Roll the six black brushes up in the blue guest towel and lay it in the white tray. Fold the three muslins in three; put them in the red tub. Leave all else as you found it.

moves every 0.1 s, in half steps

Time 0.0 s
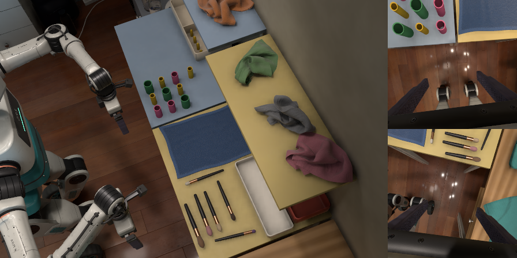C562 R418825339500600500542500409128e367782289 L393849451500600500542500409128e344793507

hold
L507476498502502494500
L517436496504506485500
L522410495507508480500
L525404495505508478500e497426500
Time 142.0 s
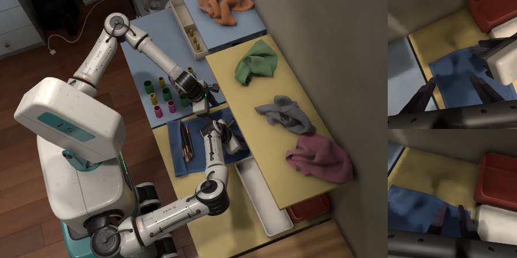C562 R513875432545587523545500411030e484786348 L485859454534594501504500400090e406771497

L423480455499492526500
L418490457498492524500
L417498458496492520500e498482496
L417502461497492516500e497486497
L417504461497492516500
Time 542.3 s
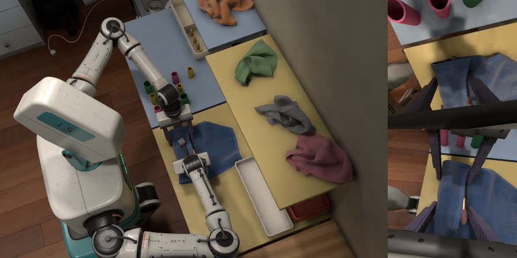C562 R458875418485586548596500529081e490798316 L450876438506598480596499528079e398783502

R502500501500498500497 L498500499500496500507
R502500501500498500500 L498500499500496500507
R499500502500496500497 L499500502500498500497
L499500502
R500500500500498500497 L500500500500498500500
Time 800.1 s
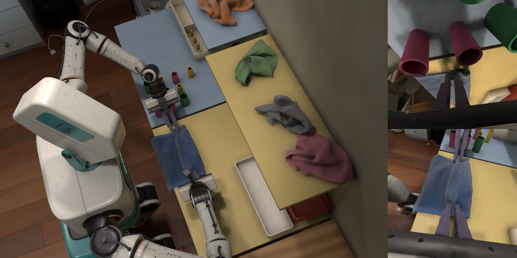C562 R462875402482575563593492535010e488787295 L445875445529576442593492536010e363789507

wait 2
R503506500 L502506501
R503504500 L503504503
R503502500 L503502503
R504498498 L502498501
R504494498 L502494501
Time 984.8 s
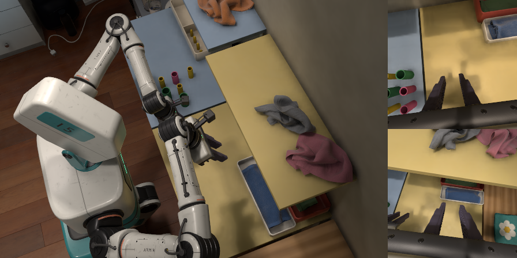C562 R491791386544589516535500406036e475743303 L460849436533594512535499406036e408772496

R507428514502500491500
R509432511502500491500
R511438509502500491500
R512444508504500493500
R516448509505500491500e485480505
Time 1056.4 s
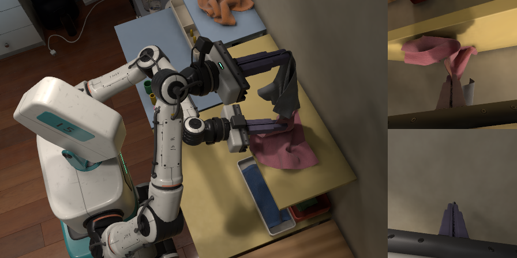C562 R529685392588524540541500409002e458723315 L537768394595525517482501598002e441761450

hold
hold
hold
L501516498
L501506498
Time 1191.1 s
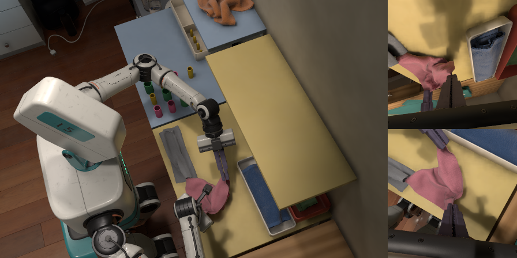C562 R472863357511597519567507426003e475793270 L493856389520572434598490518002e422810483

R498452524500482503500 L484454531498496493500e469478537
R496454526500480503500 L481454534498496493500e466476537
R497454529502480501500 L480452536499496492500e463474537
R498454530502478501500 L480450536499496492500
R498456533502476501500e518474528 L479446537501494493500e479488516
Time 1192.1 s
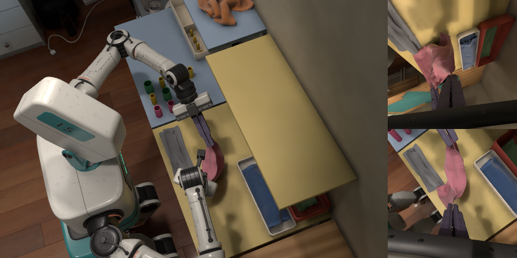C562 R471838375501597525592509462003e483781285 L481826410537569437593476528002e401796500

R498466540504472498500 L474450543501496496500
R496470539506472500500 L474458543501496496500
R496476536506474500500 L472470545501496498500
R494480535506474500500 L472478545501496498500
R494484532505474497500 L471484544500496500500
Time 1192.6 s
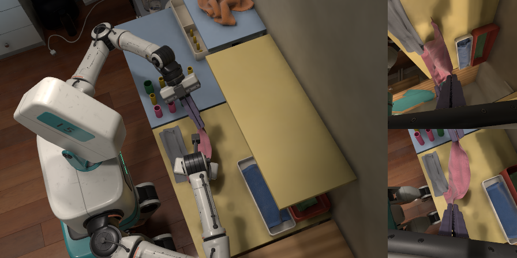C562 R470831384496596528598509485003e487779293 L474816421541568439591473531002e388792505

R493486530505474497500 L469490542500498503500
R494486529505474497500 L469494542502498507500
R494490526505476497500 L469496542504496508500
R493492523507478498500 L469496539502496510500
R493492520507478498500 L469496537501498508500
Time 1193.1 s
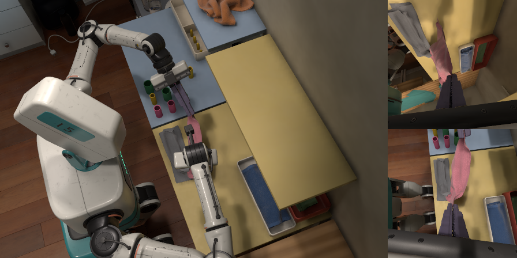C562 R468827393491594532599506511003e488780299 L465814433539571442591477534002e376790507

R494494519505480497500 L473496535501498508500
R494496516505482497500 L476498532502498510500
R496496515505484497500 L480500527504498508500
R497498513504486498500 L481500523502498507500
R497500510504490498500 L483500520500500506500
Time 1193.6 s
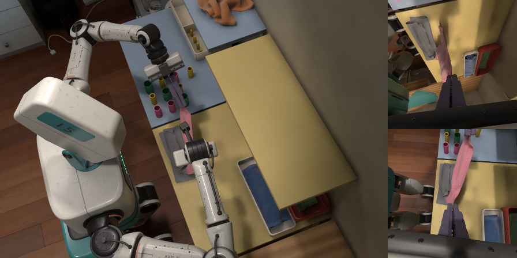C562 R467825397488593534596503528003e489781302 L458813441535575443592484535002e370789507

R496500507503492500500 L487500515500500506500
R497500503501494498500 L492500509
R499500502 L495500506
R500500500500498500500
hold
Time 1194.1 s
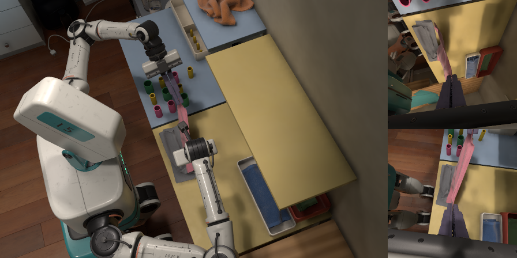C562 R466825398487593535595501533003e489782303 L456813444533575443593486535002e368789507

L502500501
R500500500
hold
hold
hold
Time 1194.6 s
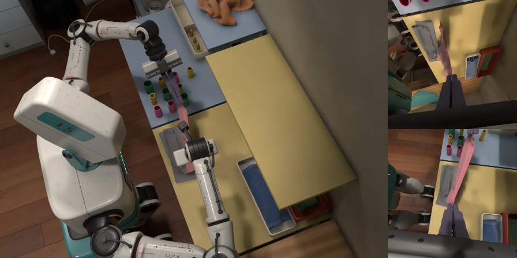C562 R466825398486593535594502533003e489782303 L456813444533576443593486535002e368789507

hold
hold
hold
hold
hold
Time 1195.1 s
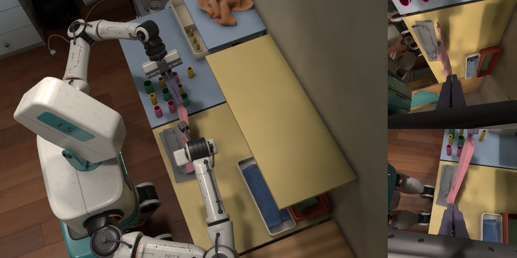C562 R466825398486593535594502533003e489782303 L456813444533576443593486535002e368789507

hold
hold
hold
hold
hold
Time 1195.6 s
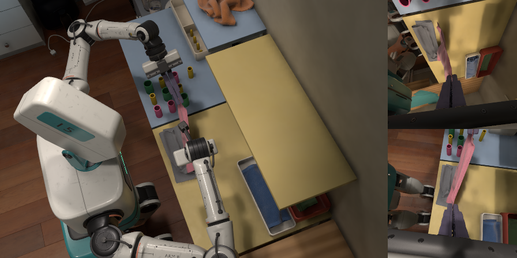C562 R466825398486593535594502533003e489782303 L456813444533576443593486535002e368789507

hold
hold
R501500498 L500500500
R500500497500502500500 L503500497
R501500496499504502500 L506500492
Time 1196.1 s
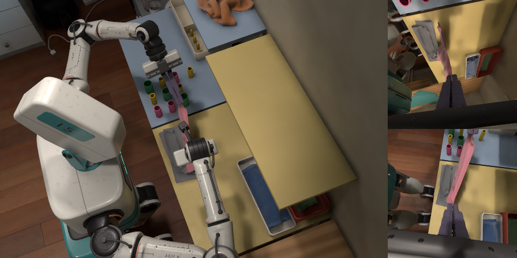C562 R466825398487593535595502532003e489782303 L457813444533576443593486535002e368789507

R502502494497506500500 L508500488500500497500
R502502491497508500500 L510500485e507496501
R502502488497510500500 L513500482498500496500e510492501
R503504487496510502500 L517498477500500494500e514500499
R504506485496512502500 L519500474500502494500e517504501
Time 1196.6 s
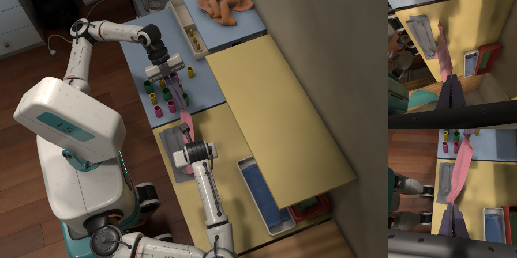C562 R467826395488593534597503525003e489781301 L460813439535574443592483535002e371788507

R504506485496516502500 L520500470498502493500e523504498
R504508483495516503500 L523500467499500492500
R504510480495518503500 L524502465499502492500
R507512477496520505500 L527502462498502493500
R505512475495520503500e494494476 L528502458498502493500
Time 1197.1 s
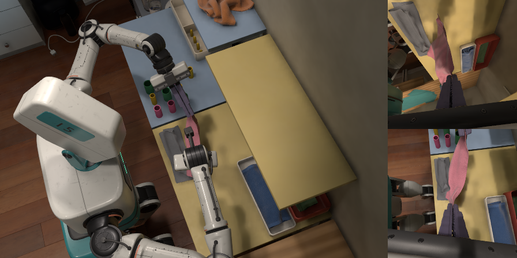C562 R468829390491595531599507508003e488781297 L466814430539571442592477533002e379790507

R504514474495520503500 L528502455498502493500
R505514473496522502500 L527502452498502493500
R507516470496524502500 L527504450498504493500
R507520467493526502500 L528504445498504493500e547502488
R504524464493526502500 L529506444497504495500e550498485
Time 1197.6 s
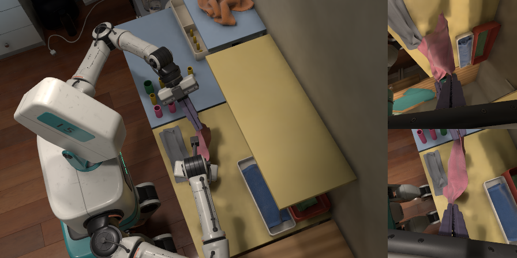C562 R470833382496596528599509486003e486781290 L474815417541568439591473531002e392791504

R504526461494526500500 L529510441
R504528459493526502500 L529516438497504497500
R502534457493528502500 L529520435498504496500
R502536457493528502500 L529524435498506496500
R503538456495528503500 L529526435498506496500
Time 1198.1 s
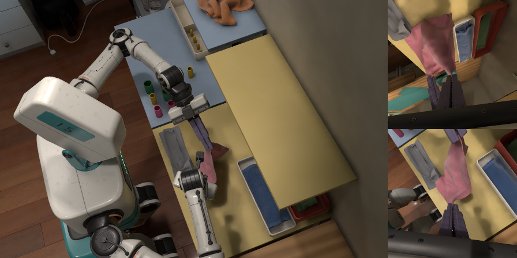C562 R470840372501597524593509463003e482783282 L481818401540566436592471528002e407794498

R503540456495528503500 L529530438497506497500
R502540460496528502500 L526532441497506497500
R503540463496526502500 L525534445497506497500
R506540468497524500500 L524536450498506499500
R506540474499524502500 L522540456500506500500
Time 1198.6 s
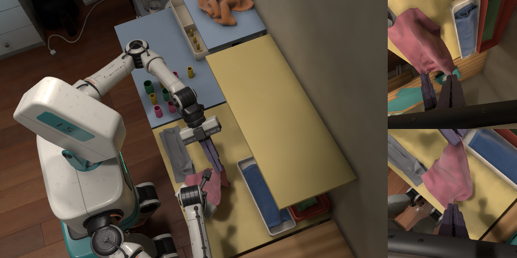C562 R472853361504598519578508439003e477788273 L489828384537564432593470522002e420800488

R505540478500524500500 L522544458500506503500
R506540481500524497500 L525550461500508506500
R506538484498522496500 L527554465504508508500
R506538484498520496500 L523558470504508511500
R506536487500518494500 L521558476504508511500
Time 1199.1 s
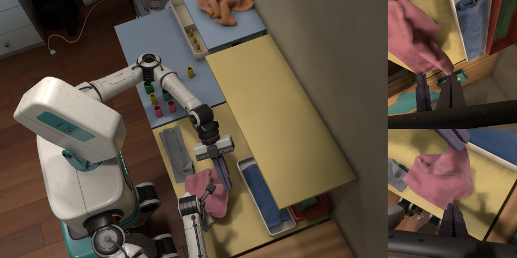C562 R473863355510598517563506423003e474793270 L496842373527567431596476514002e429806477

R503532490501514496500 L520556483505508512500
R502528491500510497500 L516554490507508511500
R504526493500508497500e498504499 L512552495507508511500
R502522494500504497500 L510550498509508511500
R503518497498504496500 L508546499512510510500
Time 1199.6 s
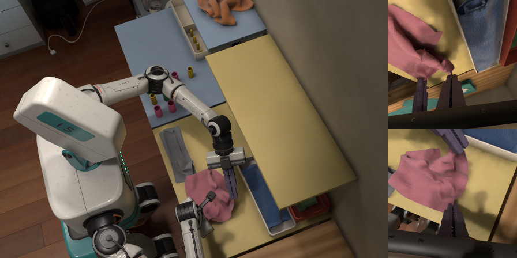C562 R474871353515598516556505417003e473795269 L500857371514573433599486505002e435810466

R501518496 L508542499515510510500
R503516497500502497500 L507540501515508510500
R503514497 L507538501513506509500
R500512497500502497500 L507534501515506507500
R500508500 L507530501513506506500
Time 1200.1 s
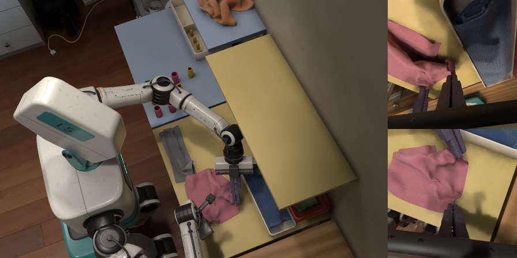C562 R475875352518597515555503416003e473798269 L502867371503581442600495497002e441809454

R500508500500500497500 L504526501512506505500
R500506500 L503520503509506505500
R498504499 L504514501507504504500
R500502500 L503510500506502502500
R500502500 L502508501
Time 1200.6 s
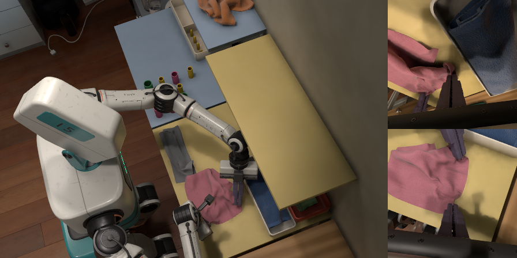C562 R475877352519597514554502416003e473798269 L503873371496586450600500492002e444808446

hold
hold
hold
R500500500500500500505 L500500500500502500510
L500500500500502500505
R500500500500500500507 L500500500500500500507
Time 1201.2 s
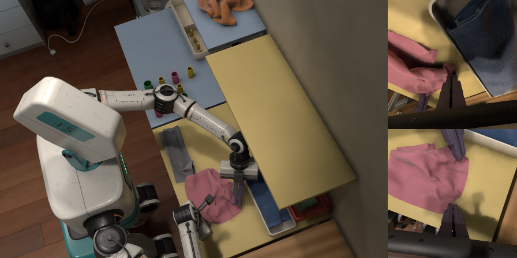C562 R475877352519597514554502416003e473799269 L503874371495587450600500491010e444808445

L500500500
hold
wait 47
R500500500500500500504 L500500500500500500504
hold
hold
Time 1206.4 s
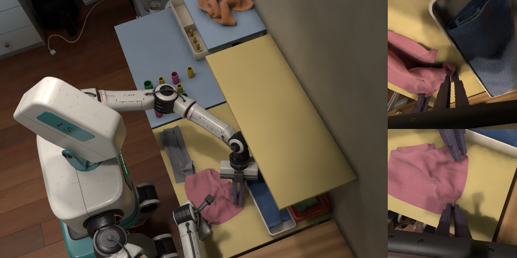C562 R475877352519597514554502416009e473799269 L503874371496587450600500491010e444808446

hold
R500500500500500500503 L500500500500500500504
hold
R501500498500500500504 L500500500500500500504
L502500501
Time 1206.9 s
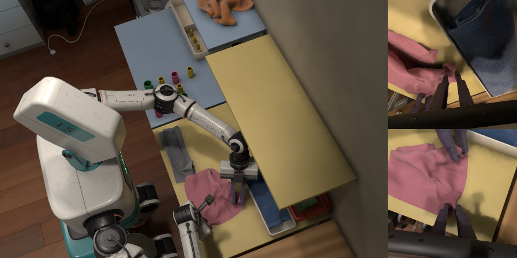C562 R475877352519597514554502416020e473799269 L503874371496587450600500491021e444808446

R500498500500500500503
R500498500
R500498500 L503498500500500500504
R501494498 L503496500
R501486498499500502503 L503488503497498500500
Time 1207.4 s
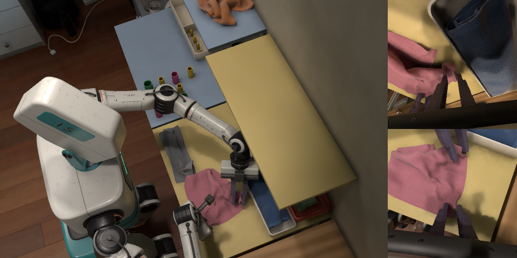C562 R475876352519597514555502416026e473798269 L504873371496586450600500491025e444808445

R501478496 L502478507493498502500
R501472496497500503500 L502470510492496501503
R503468497497500503500 L502466510492496501500
R501474498497500503500 L501474508494496500500
R501486498 L499488504497498500500
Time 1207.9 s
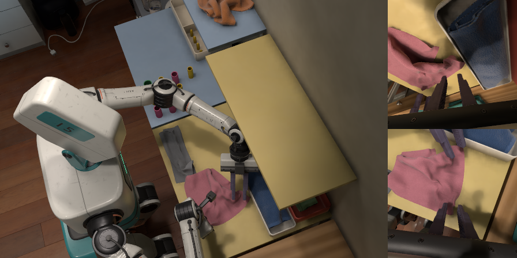C562 R475869351517598513555501416026e473795269 L504866373497583445600500495028e443806450

hold
hold
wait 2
R498494506500496500500 L492498509497496497500
R497484510500490500500 L483494520495492493500
R497478513500484500500 L477492527495488490500
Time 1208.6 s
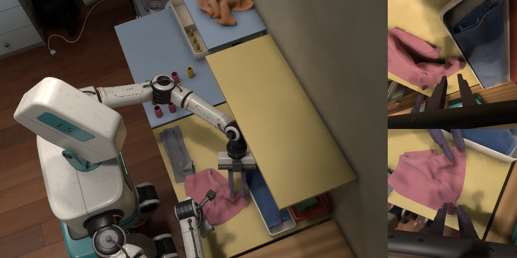C562 R475867352516598513557501418026e474794269 L503865375501582443600498498028e440807457

R497476513501482498503 L474490528495488490503
R496476515501482498500 L473488529494488492500
R494476519500482500500 L472488534494486492500
R495474522500480500500 L468488538495486496500e461492561
R495474522500478500500 L465486541497488497500
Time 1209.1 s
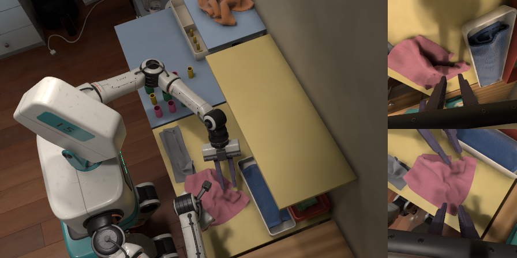C562 R474861356515598516570501428029e476791272 L496862383514579440599490510031e429808476

R495474525501476498500e513480516 L464482545500488500500
R494474526501476498500e513482516 L463482547500488503500
R492476528503476500500 L462480551500488503500
R494480529502474501500 L460478553502488504500
R493484530501472498500 L459480554505488504500
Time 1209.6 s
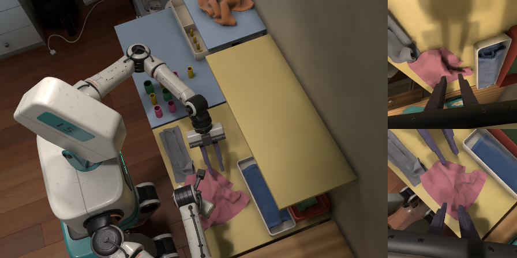C562 R472854364510597520585502448029e479788276 L484857398521579443597491523031e417804490

R493486533501472498503 L459480557505488504500
R491492535501472498500 L458482559505490504500
R492496538503472500500 L455486559503492505500
R492498538503472500500 L454492558503494505500
R490500539503472500500 L454496558505494504500
